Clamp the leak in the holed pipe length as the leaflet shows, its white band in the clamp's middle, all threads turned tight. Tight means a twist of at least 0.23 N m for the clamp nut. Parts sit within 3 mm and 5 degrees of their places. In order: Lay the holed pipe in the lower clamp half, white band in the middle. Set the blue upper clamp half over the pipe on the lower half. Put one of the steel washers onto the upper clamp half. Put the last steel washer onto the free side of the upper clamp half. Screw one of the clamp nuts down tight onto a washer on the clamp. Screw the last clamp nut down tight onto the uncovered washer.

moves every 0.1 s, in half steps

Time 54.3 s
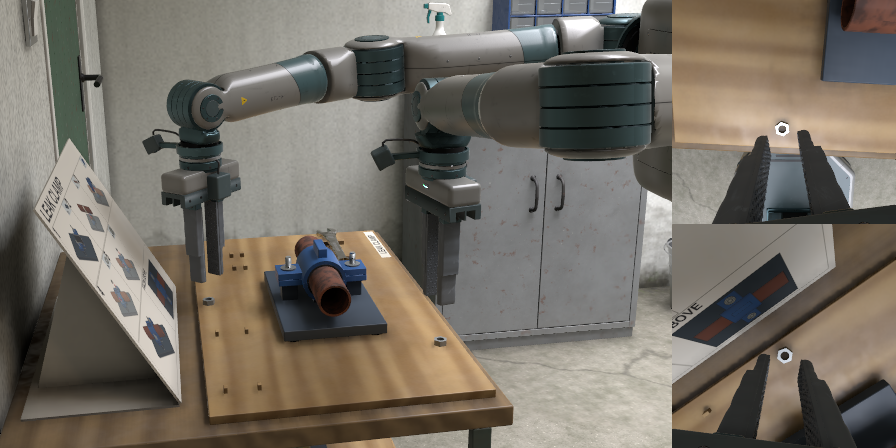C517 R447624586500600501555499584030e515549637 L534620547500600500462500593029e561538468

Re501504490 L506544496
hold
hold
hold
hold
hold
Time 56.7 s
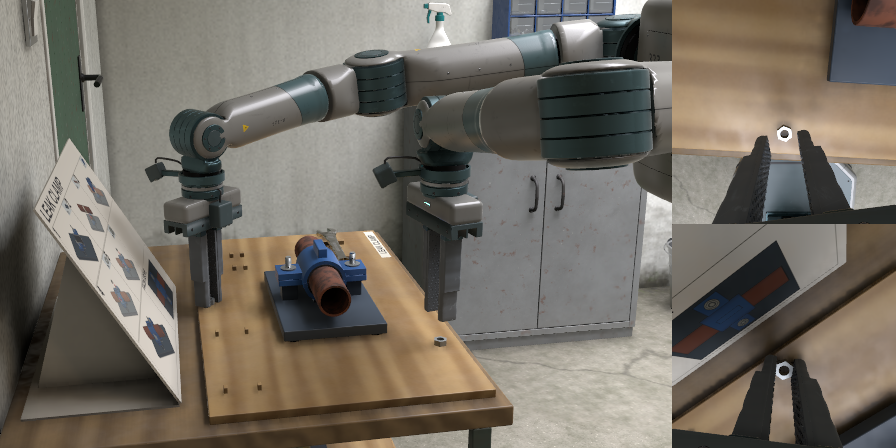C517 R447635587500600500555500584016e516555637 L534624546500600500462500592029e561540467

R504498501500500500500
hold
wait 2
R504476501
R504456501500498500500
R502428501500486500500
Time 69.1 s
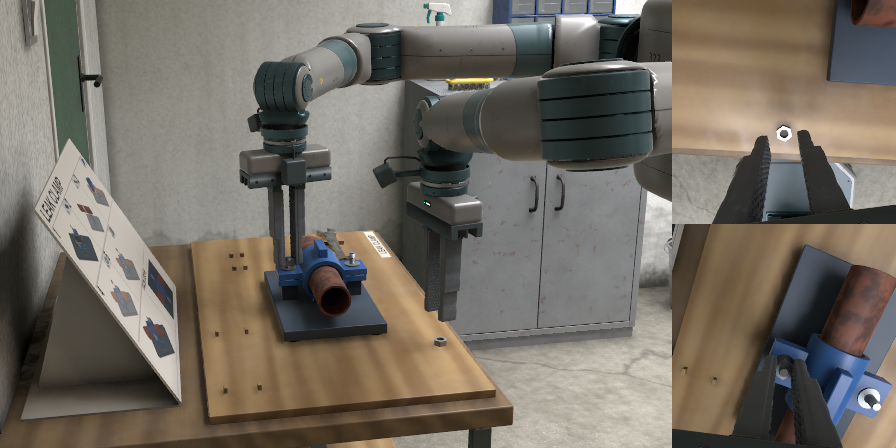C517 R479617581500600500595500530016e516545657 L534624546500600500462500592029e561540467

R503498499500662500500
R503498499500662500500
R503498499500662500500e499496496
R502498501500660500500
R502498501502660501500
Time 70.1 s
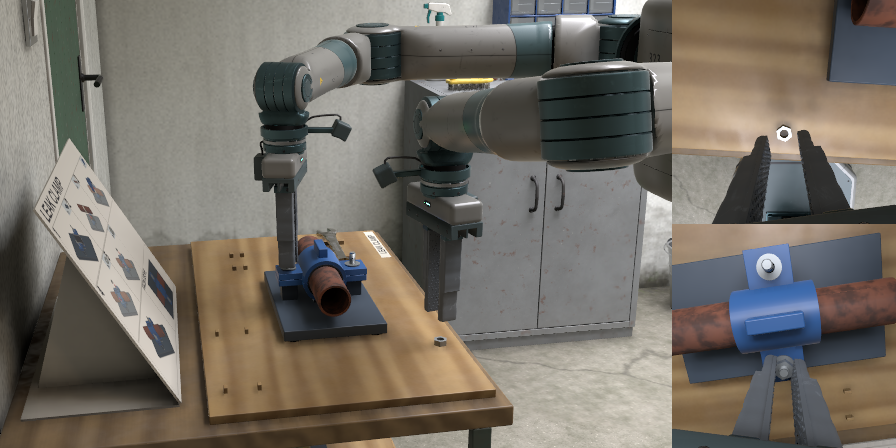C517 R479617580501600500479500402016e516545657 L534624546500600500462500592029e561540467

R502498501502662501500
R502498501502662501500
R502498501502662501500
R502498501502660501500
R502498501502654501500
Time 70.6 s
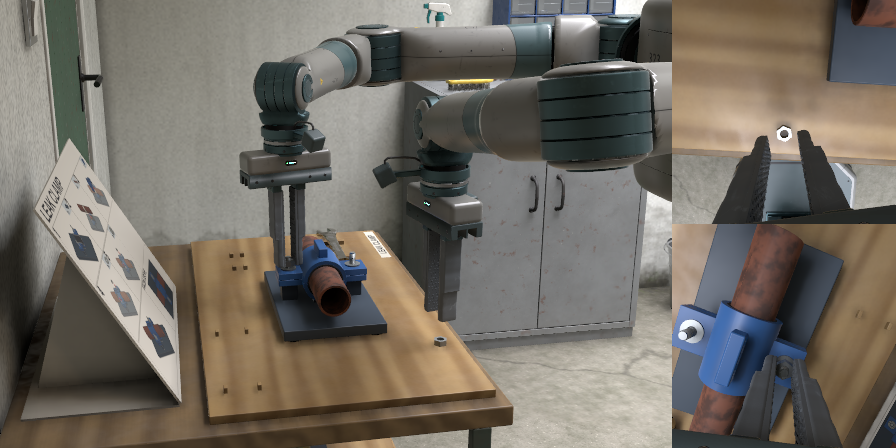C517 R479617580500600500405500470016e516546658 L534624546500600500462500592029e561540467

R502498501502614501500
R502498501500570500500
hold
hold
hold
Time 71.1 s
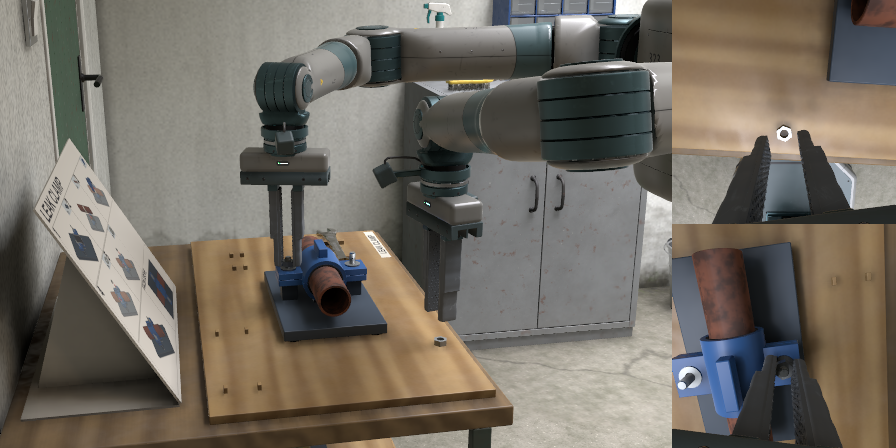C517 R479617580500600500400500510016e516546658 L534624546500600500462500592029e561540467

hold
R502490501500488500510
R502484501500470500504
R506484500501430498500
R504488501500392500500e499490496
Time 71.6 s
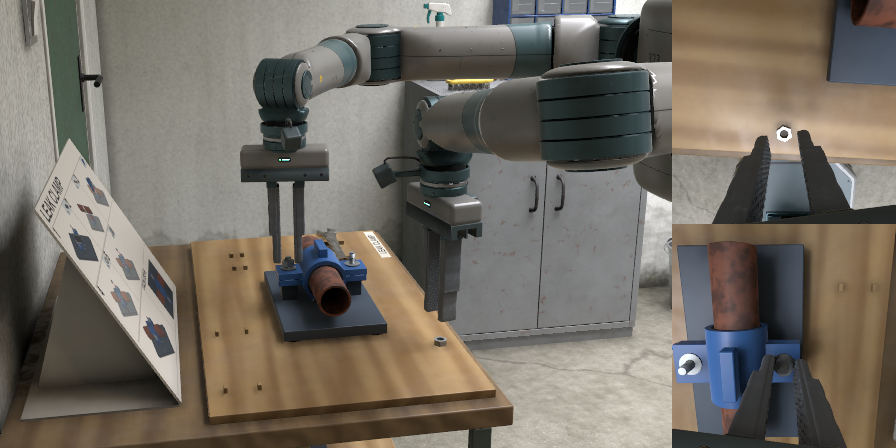C517 R479615580500600500400500491020e516546658 L534624546500600500462500592029e561540467

R502494501500364500500
R502496501500348500500
R503496499500342500500
R503496499500340500500
R503498499498340499500
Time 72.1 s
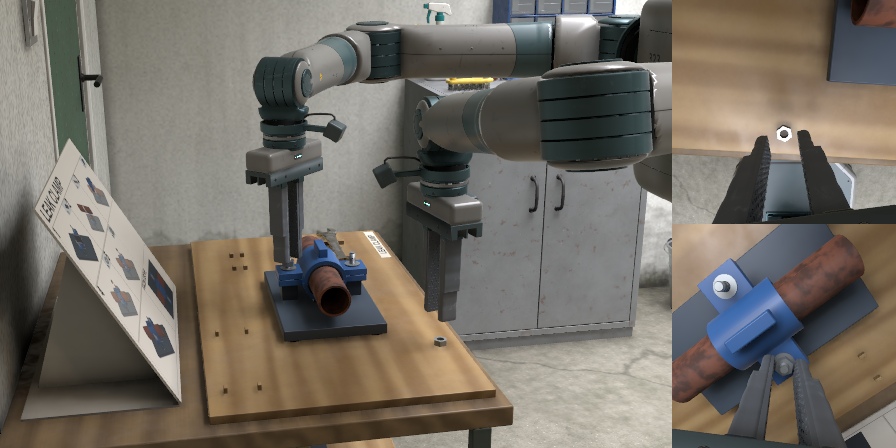C517 R479615580500600500452500412020e516545657 L534624546500600500462500592029e561540467

R502498501498338499500
R502498501498338499500
R502498501500338500500
R502498501499340502500
R502498501500340500500
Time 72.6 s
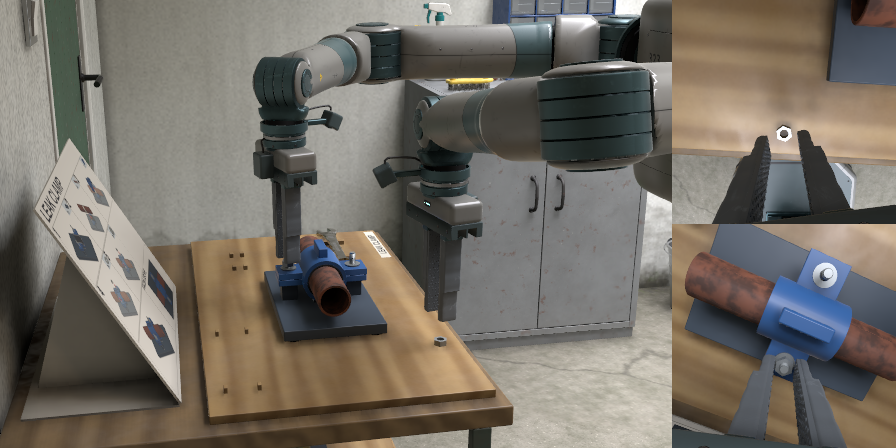C517 R479615580500600500543500410020e516545657 L534624546500600500462500592029e561540467

R502498501498338499500
R502498501498338499500e498496493
R502498501498338499500
R502498501500340500500
R502498501500338500500
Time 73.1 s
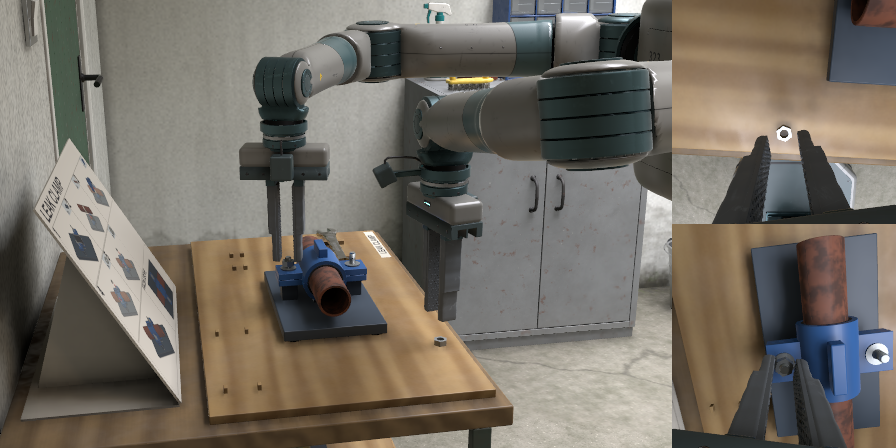C517 R479615580500600500600500492020e516544657 L534624546500600500462500592029e561540467

R503498499500338500500
R503498499500338500500
R503498499498340499500
R502498501498340499500
R502496501500340500500
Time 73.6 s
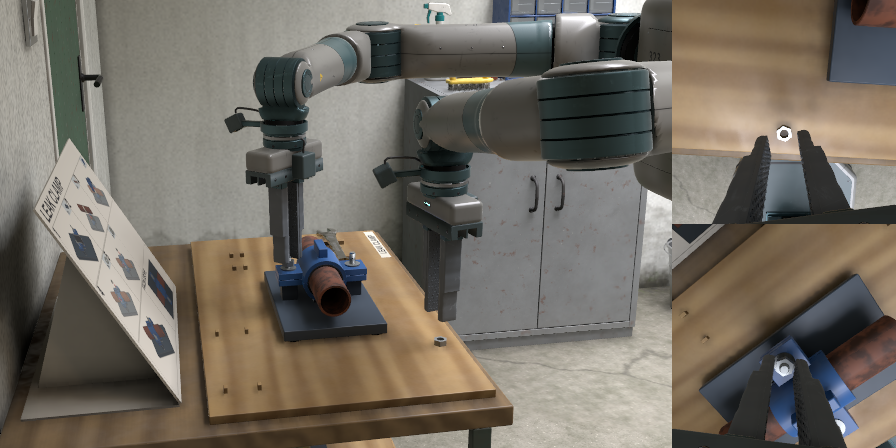C517 R479615580500600500548500588020e516545657 L534624546500600500462500592029e561540467

R502498501500338500500
R502498501500344500500
R502504501500372500500
R502508501500410500500
R502510501500448500500
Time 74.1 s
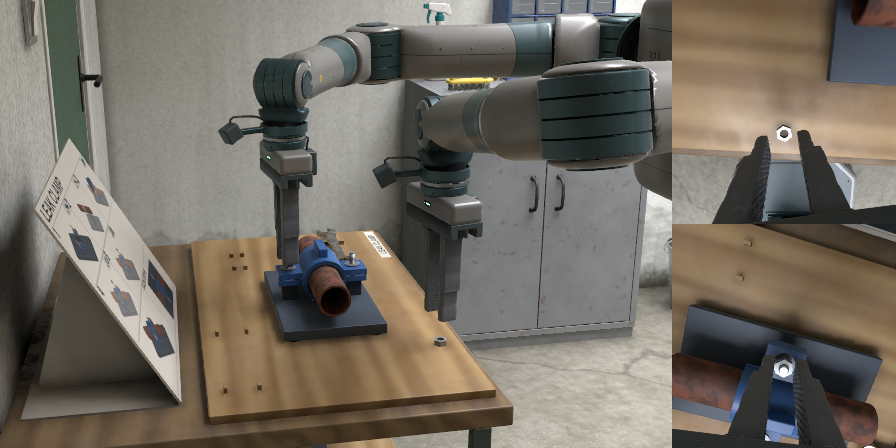C517 R479616580500600500465500594020e516545657 L534624546500600500462500592029e561540467

hold
hold
hold
hold
hold
R502498501500524500480
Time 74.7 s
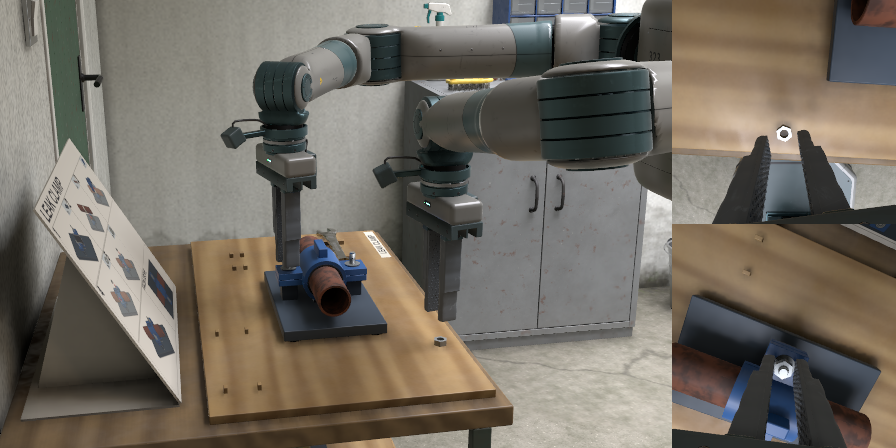C517 R479617580500600500459500591020e516546657 L534624546500600500462500592029e561540467

R502498501500550500500
R502498501500590500500
R502498501500622500500e499498496
R502498501500644500500
R502498501502654501500
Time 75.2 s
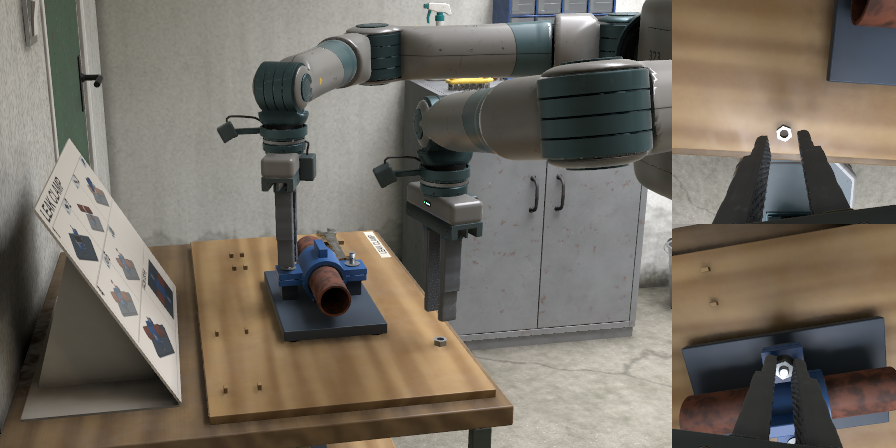C517 R479617580500600500522500598016e516546657 L534624546500600500462500592029e561540467

R502498501502658501500
R502498501502660501500
R502498501502662501500
R503498499500662500500
R503498499500662500500
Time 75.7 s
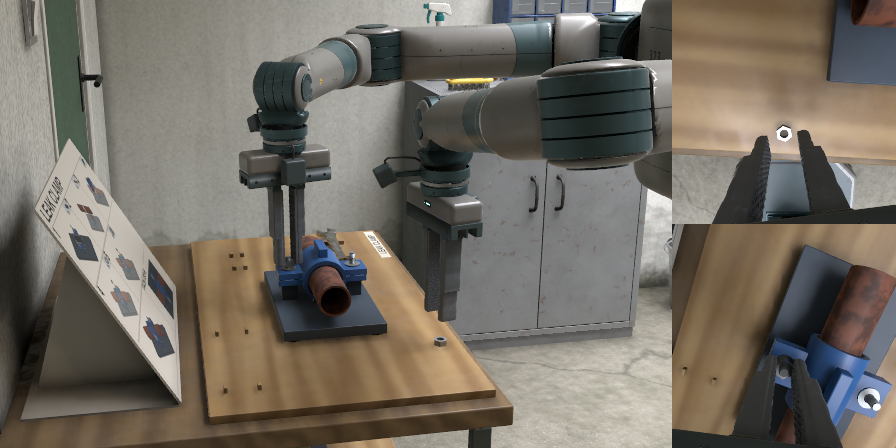C517 R479617581500600500595500530016e516546657 L534624546500600500462500592029e561540467

R503498499500662500500
R503498499502660501500e501498498
R503498499502660501500
R502498501502660501500
R502498501502662501500
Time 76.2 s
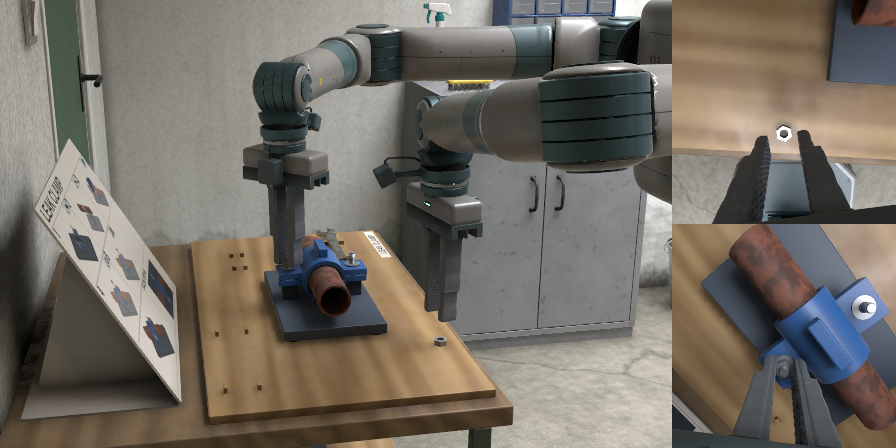C517 R479617580501600500574500433016e516546657 L534624546500600500462500592029e561541467

R502498501501662503500
R500498500501662503500
R500498500502662501500
R500498500502662501500
R500498500502662501500
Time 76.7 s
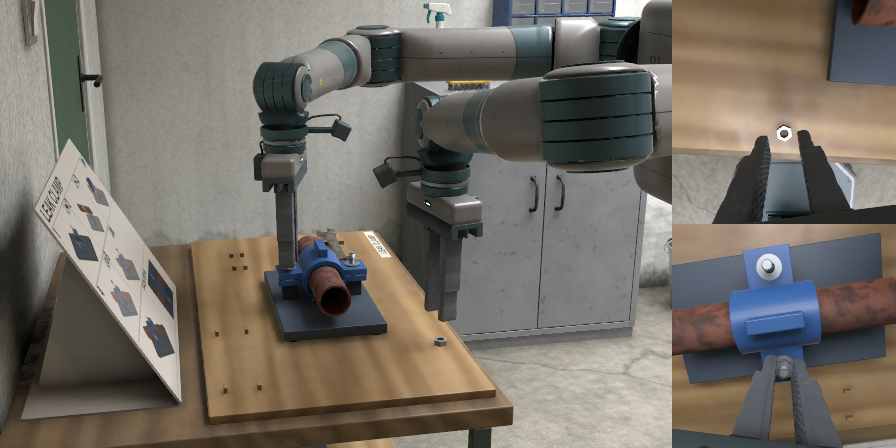C517 R479617580501600500479500402016e516546657 L534624546500600500462500592029e561540467

R500498500502662501500
R502498501502660501500
R502498501502660501500
R502498501502660501500
R502498501502654501500
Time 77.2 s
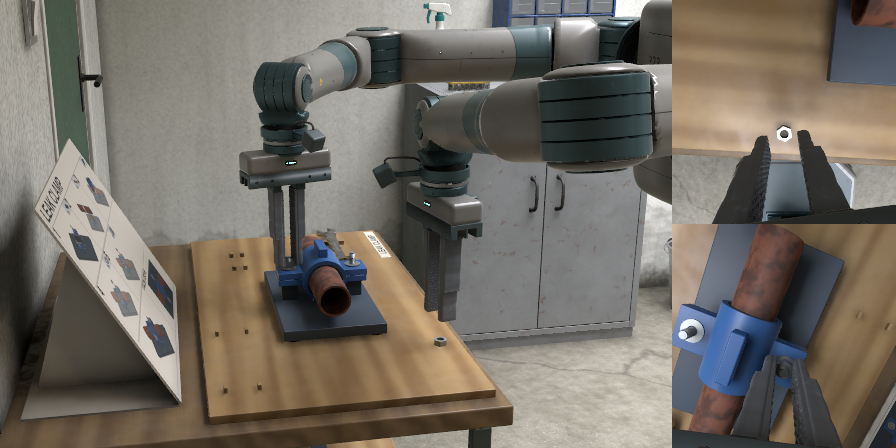C517 R479617580500600500409500459016e516547658 L534624546500600500462500592029e561541467

R502498501502616501500
hold
R502498501500532500500
hold
hold
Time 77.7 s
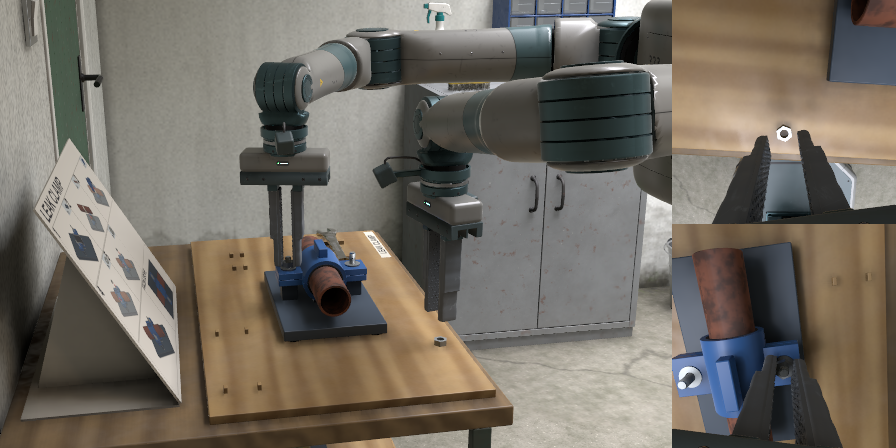C517 R479617580500600500400500509016e516547657 L534624546500600500462500592029e561540467

hold
hold
R502492501500488500510
R502486501500470500504
R506486500500430500500
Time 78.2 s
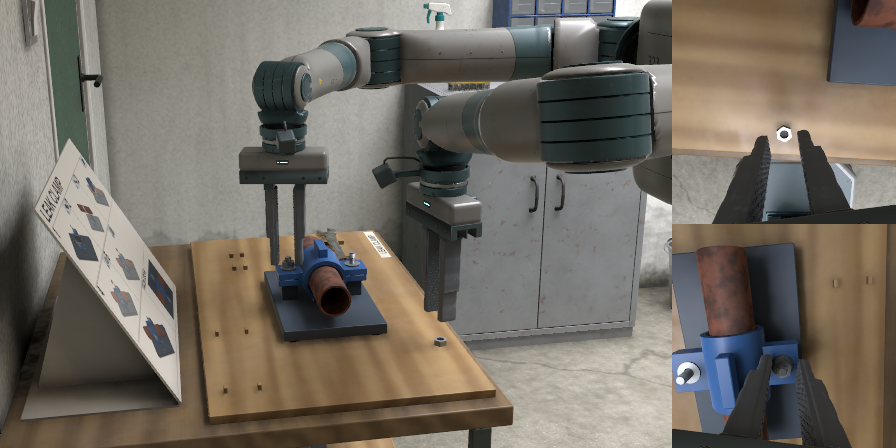C517 R479616580500600500400500502020e516547657 L534624546500600500462500592029e561540467

R504488501500392500500
R504494501500364500500
R502496501500348500500
R502498501500342500500
R502498501500340500500
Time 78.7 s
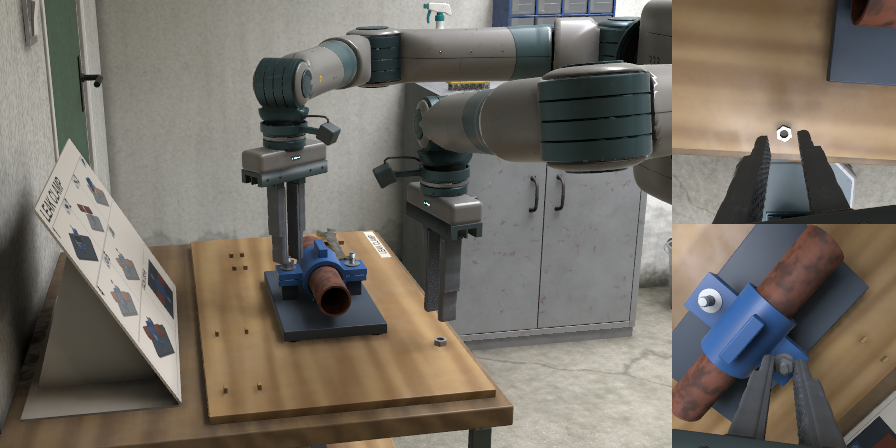C517 R479615580500600500435500424020e516547657 L534624546500600500462500592029e561540467

R502498501500340500500
R503498499498338499500
R503498499498338499500
R503498499498338499500
R502498501500338500500
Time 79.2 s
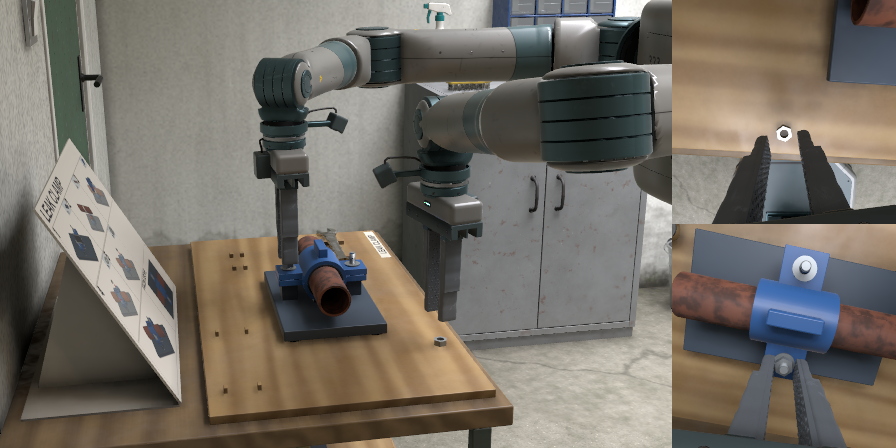C517 R479615580501600500533500406020e516547657 L534624546500600500462500592029e561540467

R502498501500338500500
R502498501500340500500e501494498
R502498501498340499500
R502498501498340499500
R502498501498338499500
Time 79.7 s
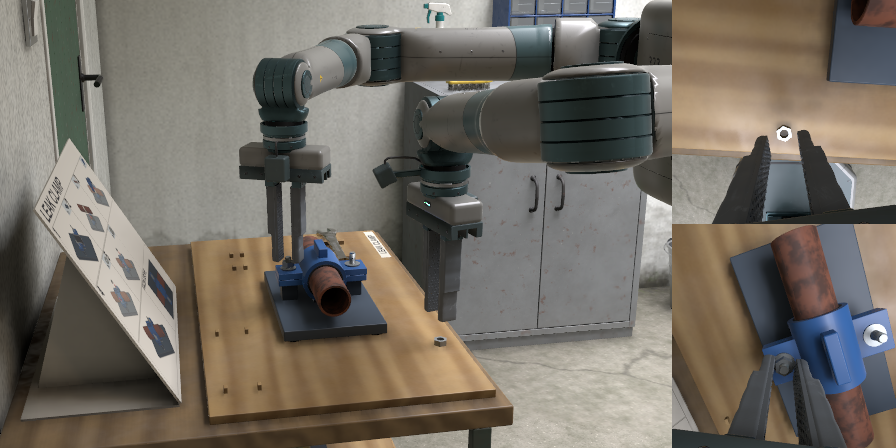C517 R479615580500600500598500481020e516546657 L534624546500600500462500592029e561541467

R502498501500338500500
R502498501500338500500
R502498501500338500500
R503498499500338500500
R502498501500338500500
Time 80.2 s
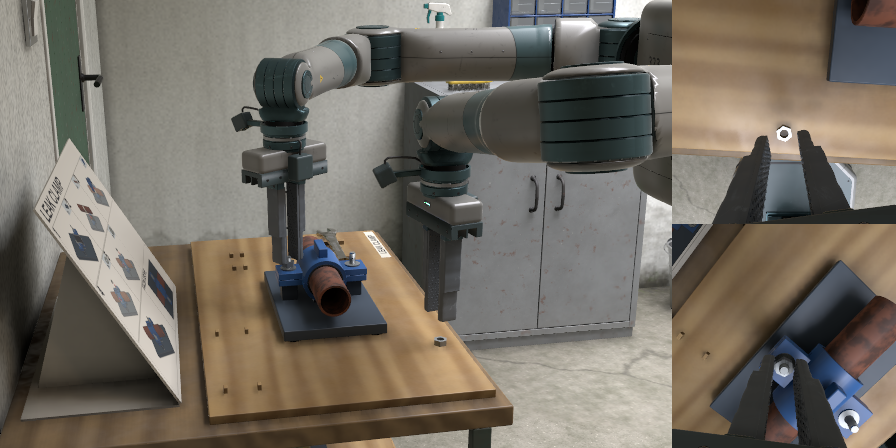C517 R479615580500600500565500576020e516546657 L534624546500600500462500592029e561541467

R502498501500340500500
R502496501500340500500
R502498501498346499500
R502502501500374500500
R502508501500410500500
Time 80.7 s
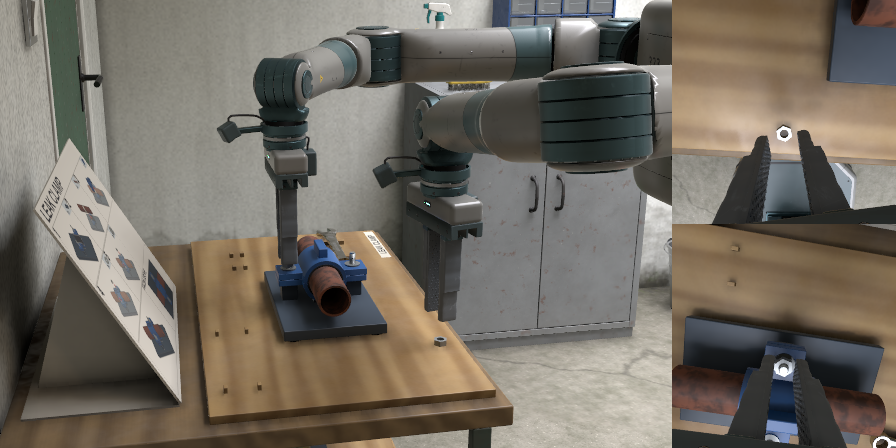C517 R479616580500600500474500597020e516547658 L534624546500600500462500592029e561541467

R502508501500448500500
R503504499500474500500
hold
hold
hold
hold
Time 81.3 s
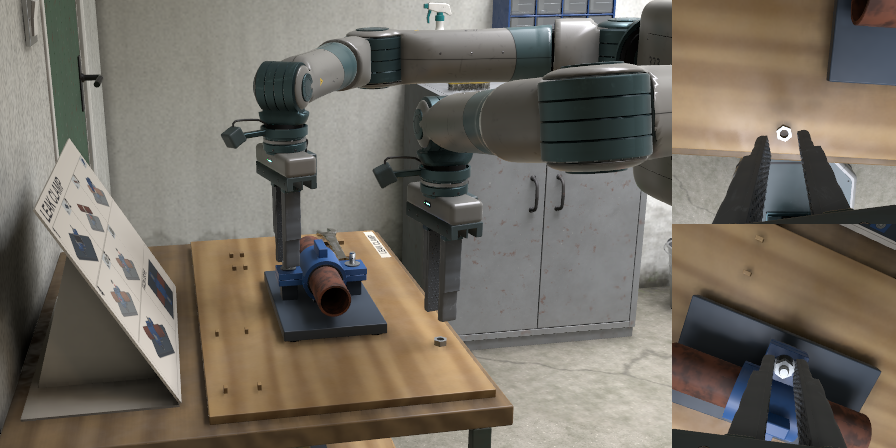C517 R479617580500600500458500591020e516547657 L534624546500600500462500592029e561541467

R504498501500524500480
R504498501500550500500e498496493
R504498501500590500500
R504498501500622500500
R504498501500644500500
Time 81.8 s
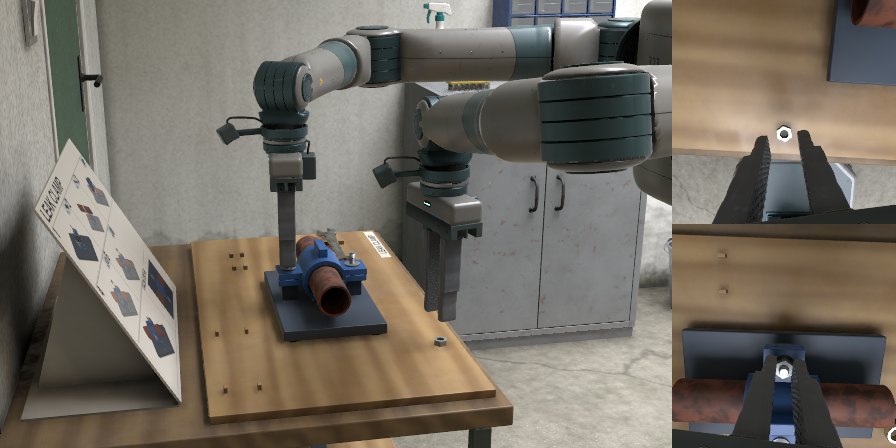C517 R479617580500600500502500600016e516546657 L534624546500600500462500592029e561541467

R502498501500654500500
R502498501500658500500
R503498499500660500500
R503498499500662500500
R503498499500662500500
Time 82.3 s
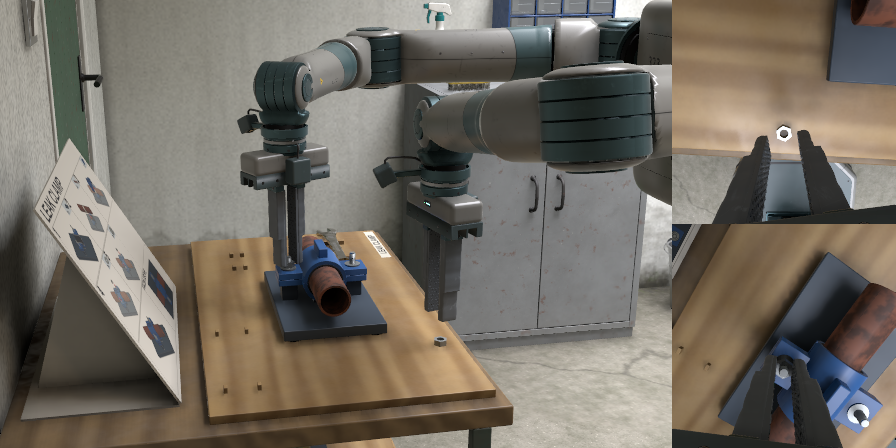C517 R479617581500600500581500558016e516547658 L534624546500600500462500592029e561541467

R503498499500662500500
R503498499500662500500
R503498499500662500500e499500496
R503498499500660500500
R502498501502660501500
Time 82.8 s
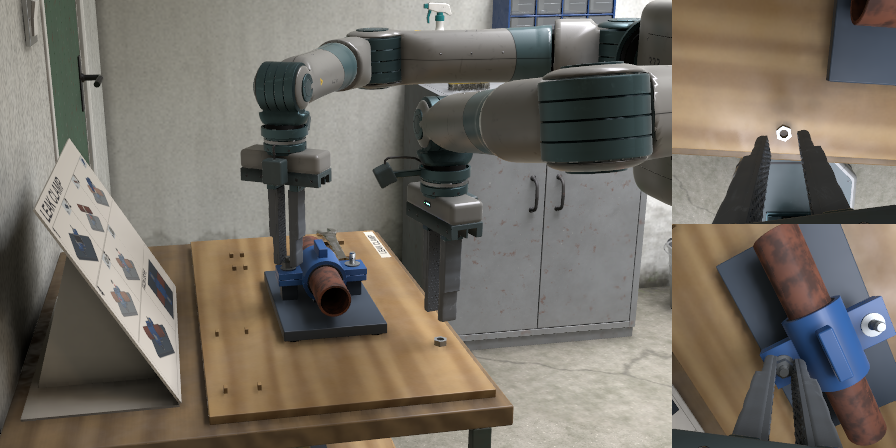C517 R479617581500600500586500450016e516547658 L534624546500600500462500592029e561541467

R502498501502660501500
R502498501502662501500
R500498500502662501500
R500498500502662501500
R500498500502662501500
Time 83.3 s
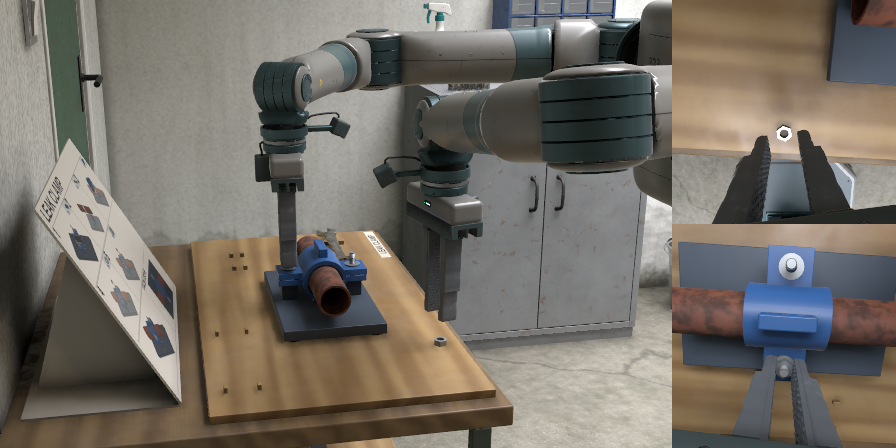C517 R480617580501600500500500400016e516548657 L534624546500600500462500592029e561541467

R500498500502662501500
R500498500502662501500
R500498500502662501500
R502498501502662501500
R502498501502660501500e501498498
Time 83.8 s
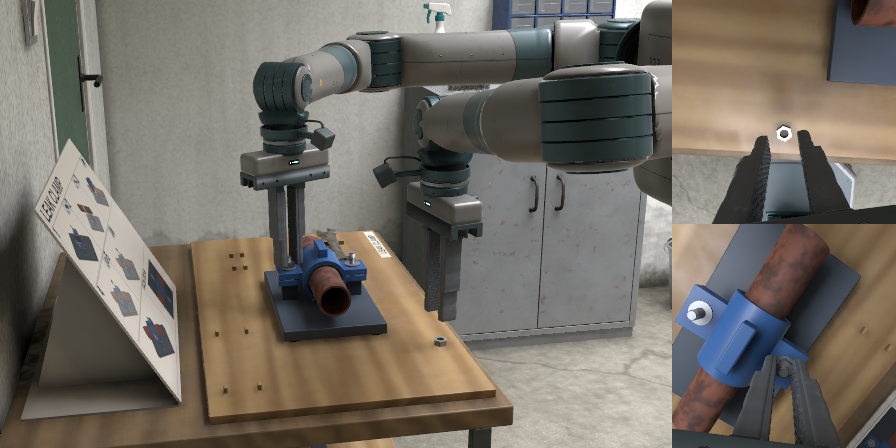C517 R479617580500600500413500451016e516549657 L534624546500600500462500592029e561541467

R502498501502654501500
R502498501502614501500
R502498501502570501500
hold
hold
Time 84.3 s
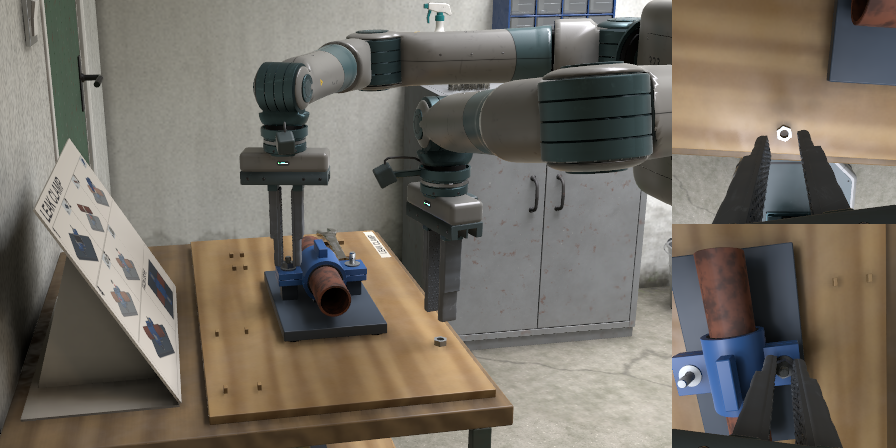C517 R479617580500600500400500509016e516548657 L534624546500600500462500592029e561541467

hold
hold
R502494501500488500510
R502490501500470500504
R506488502500430500500
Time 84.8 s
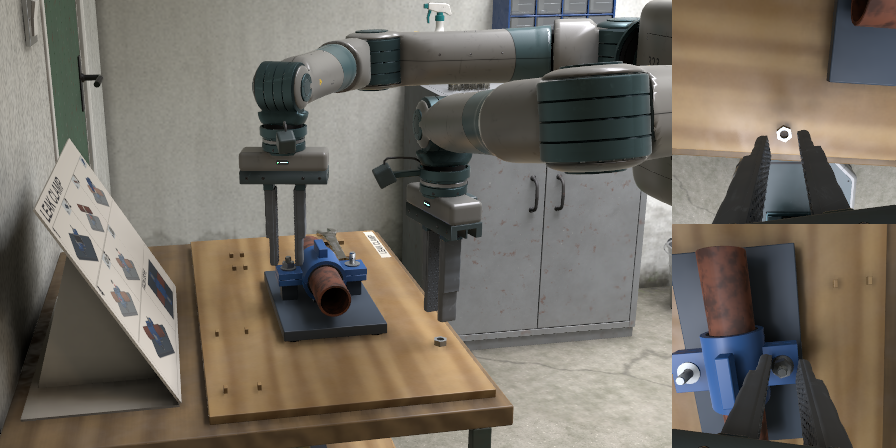C517 R479616580500600500400500502020e516548657 L534624546500600500462500592029e561541467

R506490502500392500500
R504494501500364500500
R502498501500348500500
R500498500500342500500
R502498501500340500500
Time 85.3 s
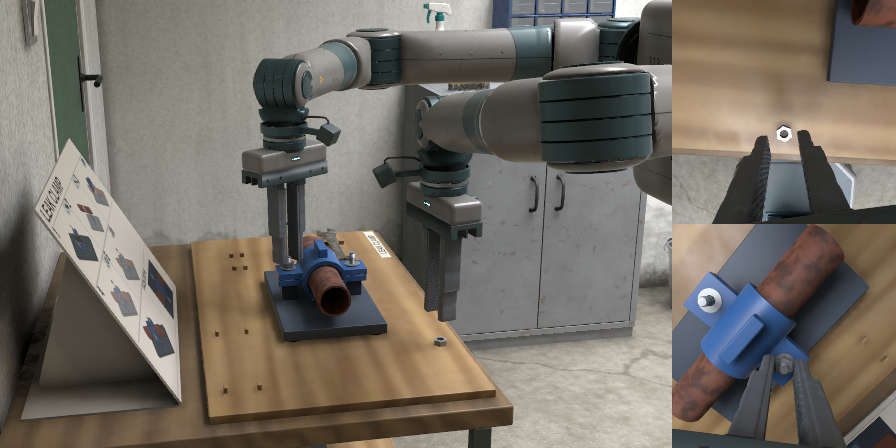C517 R479616581500600500435500424020e516548658 L534624546500600500462500592029e561541467

R503498499500340500500
R503498499500338500500
R503498499498338499500
R502498501498338499500
R502498501498338499500
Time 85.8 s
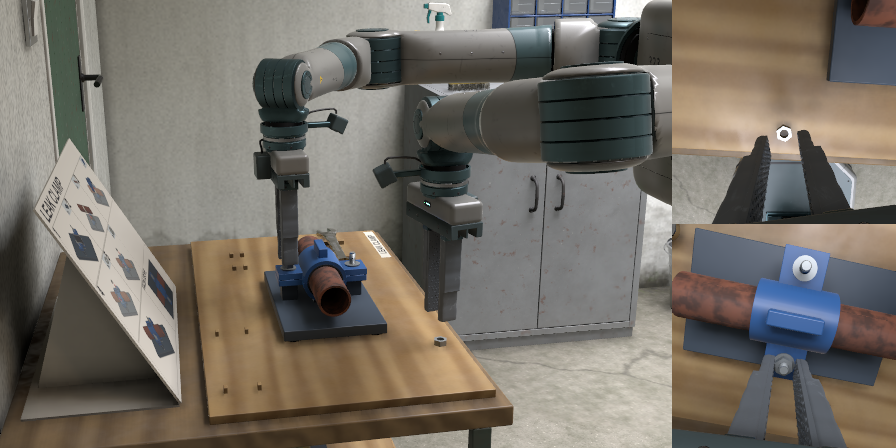C517 R479616580500600500534500406020e516548657 L534624546500600500462500592029e561541467

R502498501500340500500e501494498
R502498501500340500500
R502498501500340500500
R502498501500338500500
R502498501500338500500
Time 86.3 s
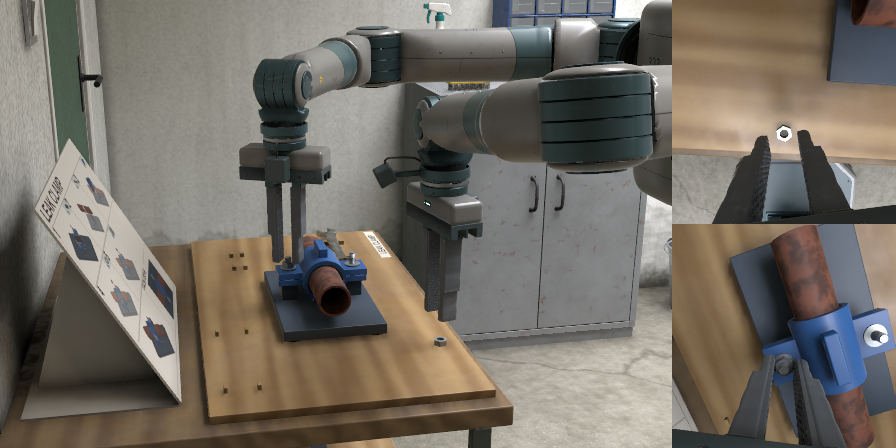C517 R479616580500600500598500482020e516547657 L534624546500600500462500592029e561541467

R502498501498338499500
R502498501498338499500
R502498501498338499500
R502498501500338500500
R502496501500340500500
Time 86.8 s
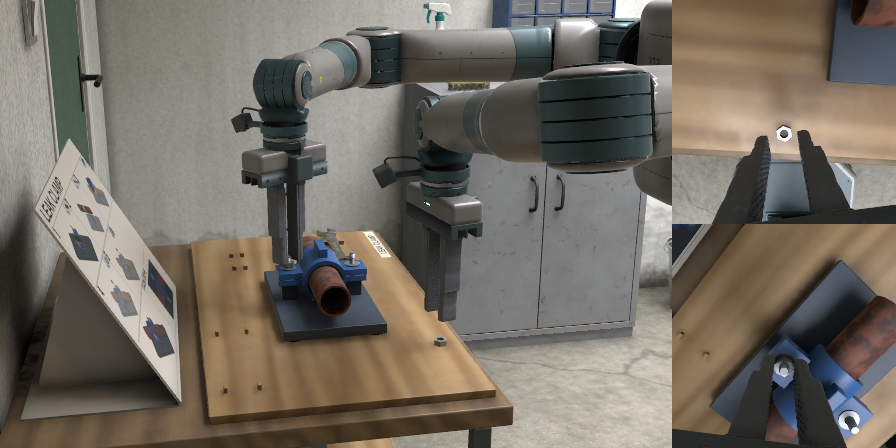C517 R479616581500600500565500576020e516547658 L534624546500600500462500592029e561541467

R503496499500340500500
R503496499500340500500
R503498499500344500500e501496498
R502504501500372500500
R502508501500408500500
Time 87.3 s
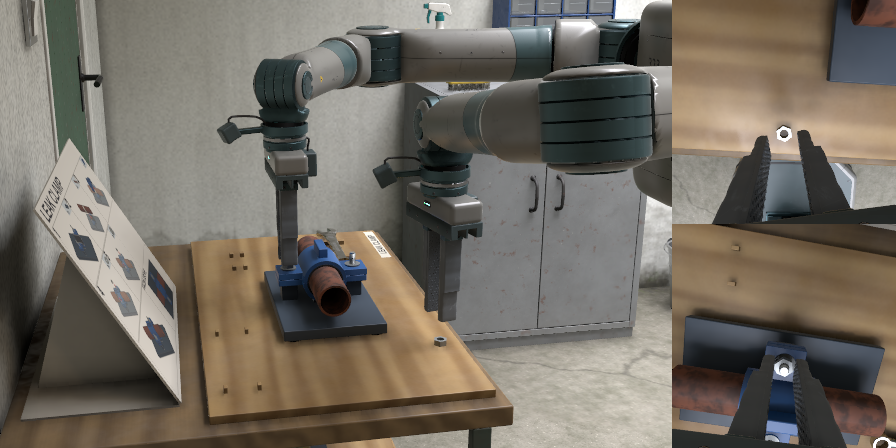C517 R479616580500600500474500596020e516546657 L534624546500600500462500592029e561541467

R502508501500448500500
hold
hold
hold
hold
hold
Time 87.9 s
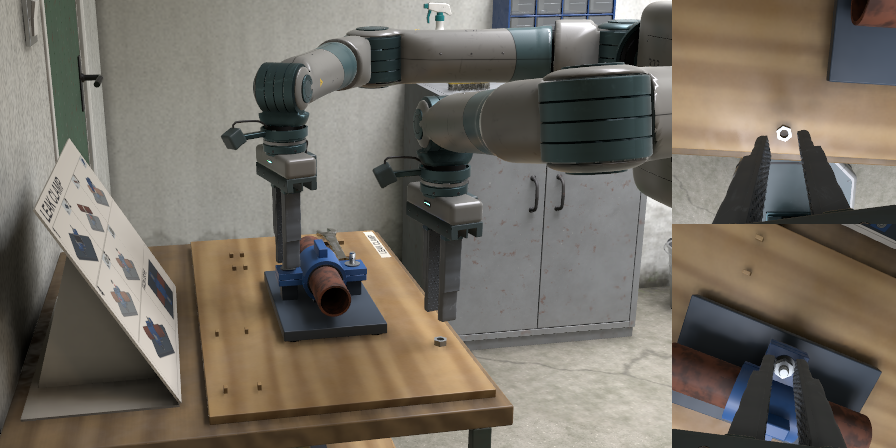C517 R479617580500600500458500591020e516547657 L534624546500600500462500592029e561541467

R502498501500524500480
R502496501500550500500
R502496501500588500500
R502496501500618500500
R502498501500638500500
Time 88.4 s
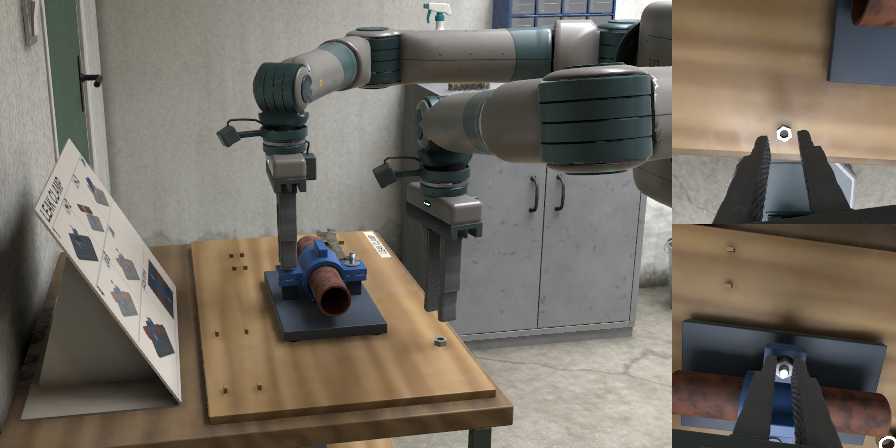C517 R479617580500600500492500600016e516547657 L534624546500600500462500592029e561541467

R502498501500648500500
R502498501502652501500
R502498501502654501500
R502498501502654501500
R502498501502656501500
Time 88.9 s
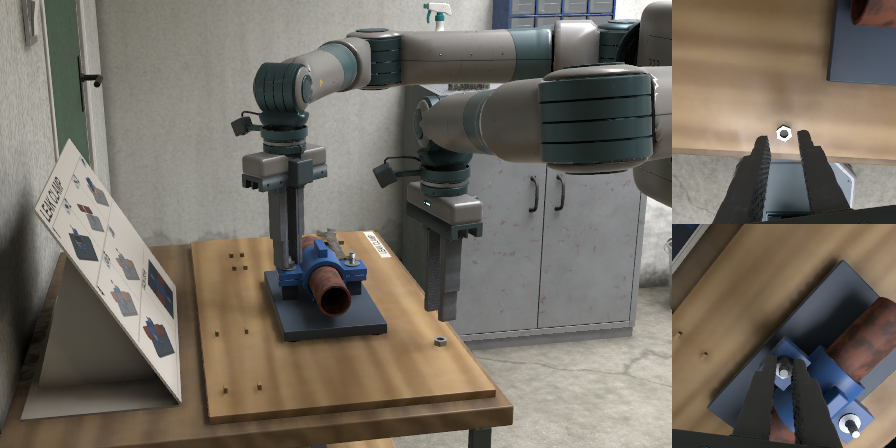C517 R479617580500600500578500562016e516548657 L534624546500600500462500592029e561541467

R502498501500656500500
R502498501500656500500e498498493
R502498501500654500500
R502496501502654501500
R502496501502654501500
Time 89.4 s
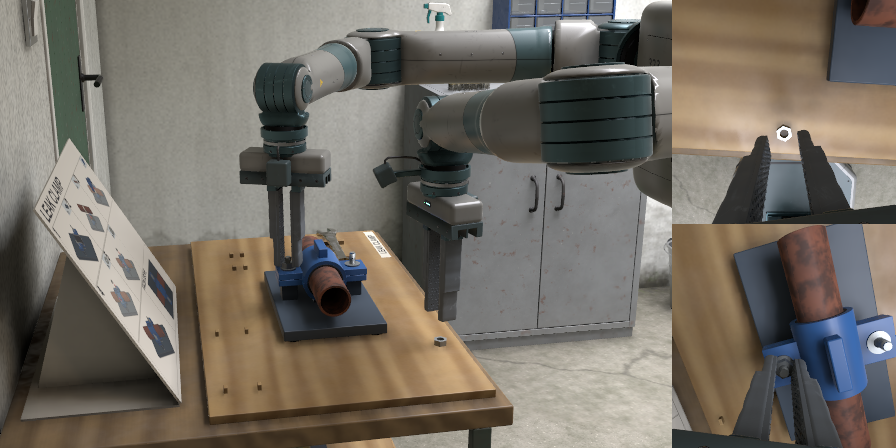C517 R479617580500600500595500467016e516547658 L534624546500600500462500592029e561541467

R502496501502654501500
R502496501502656501500
R502496501502656501500
R502496501502656501500
R502496501502654501500
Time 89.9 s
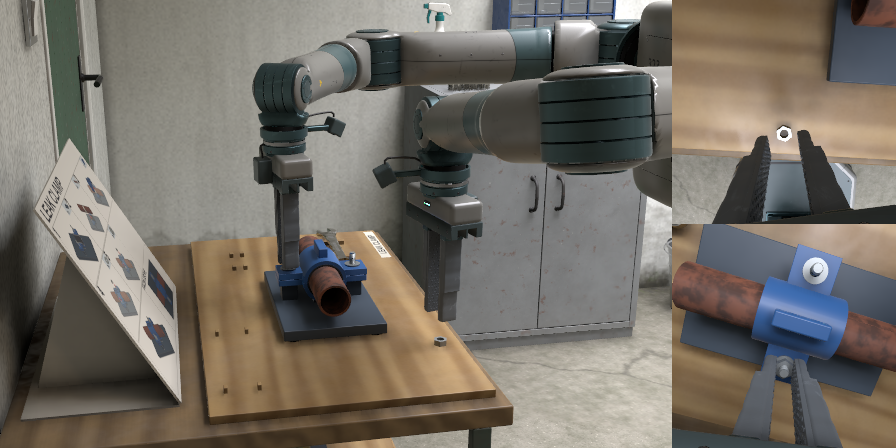C517 R479617580501600500523500403016e516548657 L534624546500600500462500592029e561541467

R502496501501654503500
R502496501502650501500
R502496501502632501500
R502496501502606501500
R502496501502576501500
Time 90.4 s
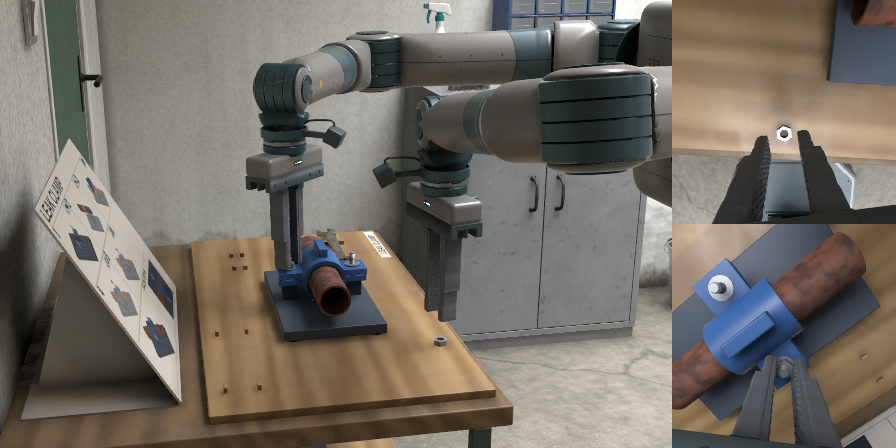C517 R479617580500600500437500422016e516549658 L534624546500600500462500592029e561541467

R502496501500552500500e499498496
R502496501500532500500
hold
R503496499500510500500
hold
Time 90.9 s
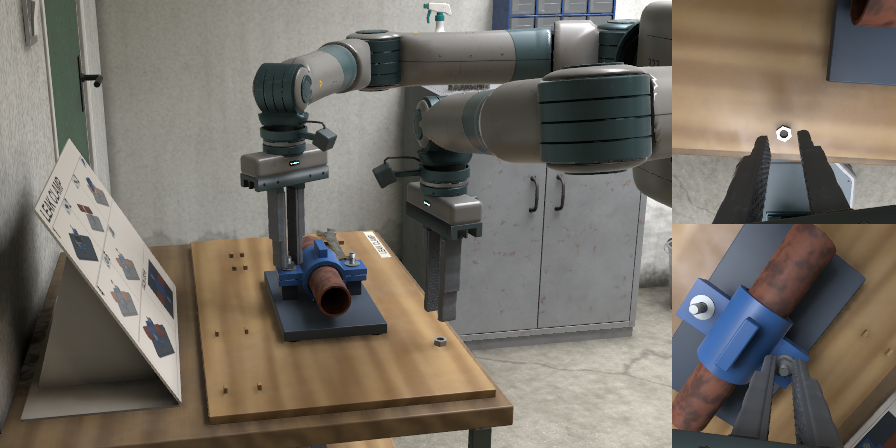C517 R479617581500600500422500438017e516548658 L534624546500600500462500592029e561541467

hold
hold
R503496499500502500510
R503496499500502500503
R508498501 L502500501
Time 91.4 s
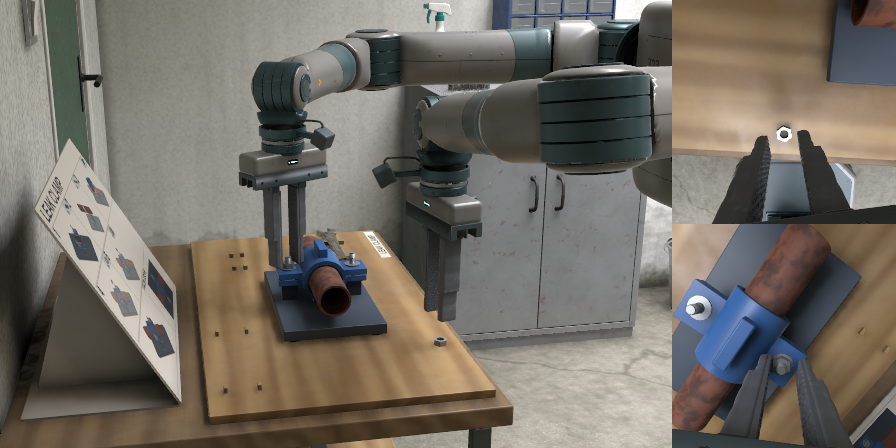C517 R479617580500600500421500439027e516548657 L534624546500600500462500592029e561541467

R508480503 L504514501
R504456508 L504532501
R503428527 L504548501
R507410553 L504554501
R514414589 L504548501
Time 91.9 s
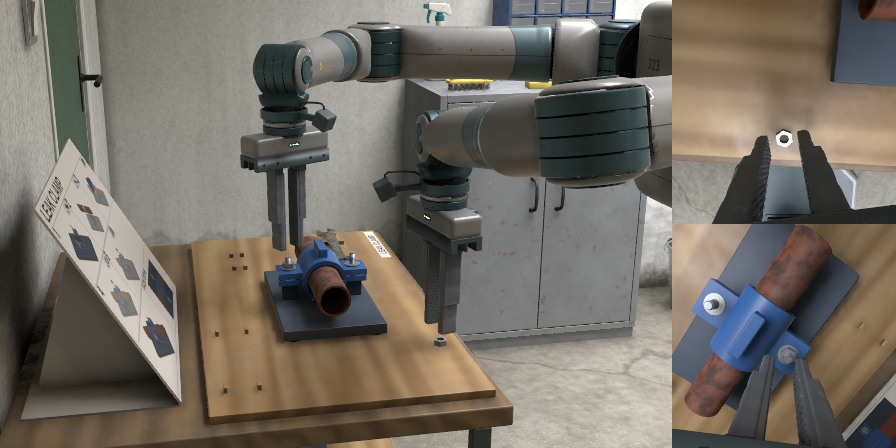C517 R480609583500600500420500439020e516544660 L534630546500600500462500592029e561545468

R516428620 L504536501
R519450640 L502522501
R520466649 L502510501500500500471
R519476653
R520482655e554494625
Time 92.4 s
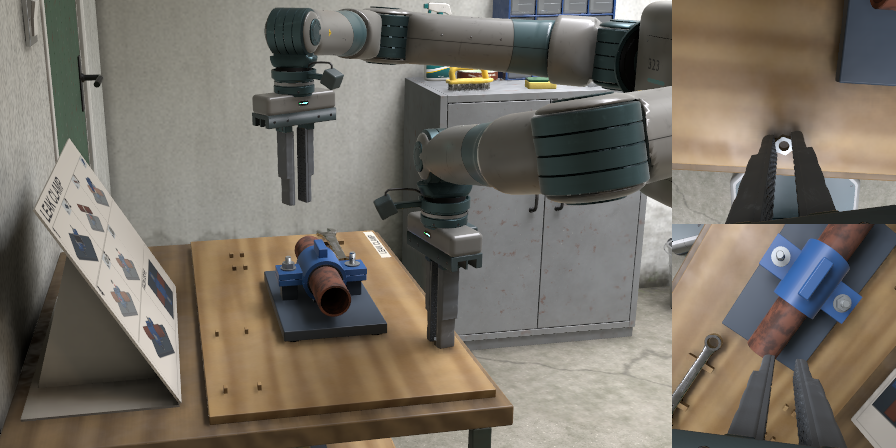C517 R482599608500600500420500439020e523540683 L535635546500600500462500593016e561548468

R520484655
R522484651
R519484640
R517486622
R513488598
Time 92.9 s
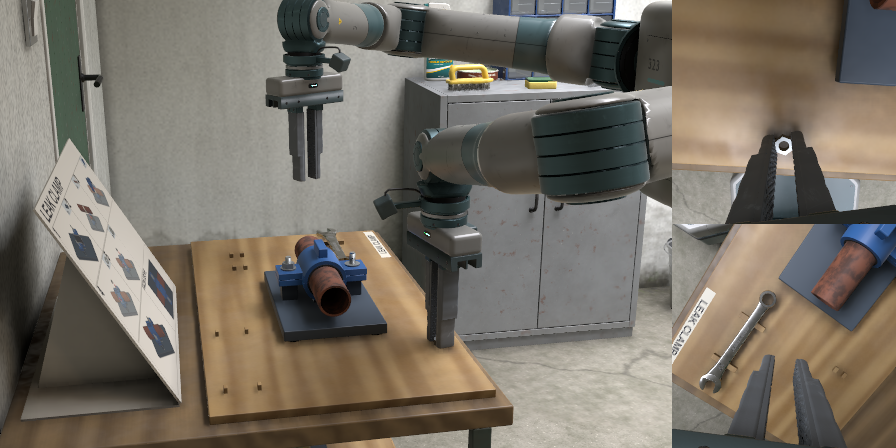C517 R485596636500600499420500439020e535539705 L535635547500600500462500593016e561548468

R511490572
R508492543
hold
R504496508
hold
